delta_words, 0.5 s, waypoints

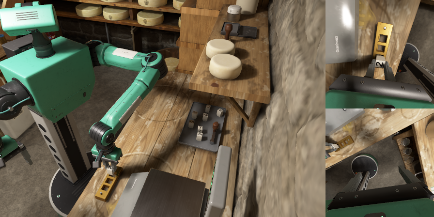R -467 616 396, 0 100 0, -55 0 -83, 110. L -222 832 571, 0 100 -1, -95 0 32, 25. Base. Camera 908, 0 66 75, 100 0 0

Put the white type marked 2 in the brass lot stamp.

R right 0 tipaway 0 L right 4 down 11 away 5 close 24
